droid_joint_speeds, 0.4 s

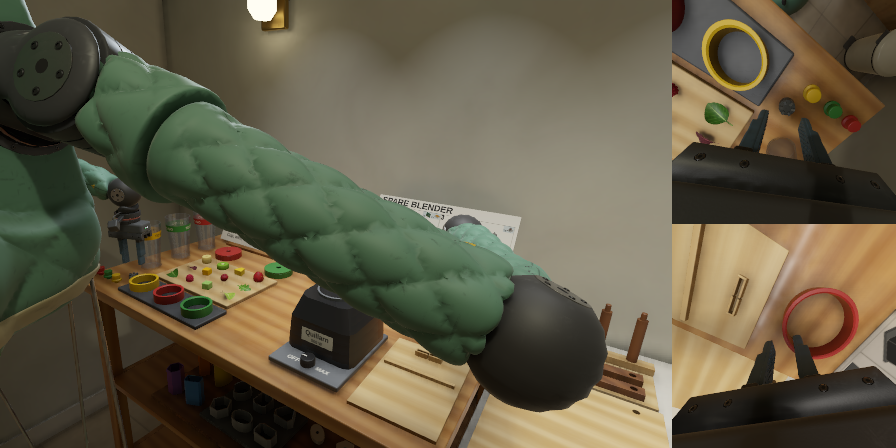R joints -22 67 14 104 -113 85 73, 530 -709 66, 0 0 -100, 90 43 0, 26. L joints 80 54 -110 122 -112 70 -102, 584 220 65, 1 0 -100, -8 100 0, 43. Torso joints 862. Base. Camera -314 -654 524, 93 25 -28, 27 -96 3

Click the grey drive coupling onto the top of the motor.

[0.00, 0.00, 0.00, 0.00, 0.00, 0.00, 0.00, 0.76, -0.03, 0.00, -0.01, -0.02, -0.02, -0.02, -0.01, 0.61, 0.000, 0.000, 0.000, 0.000]
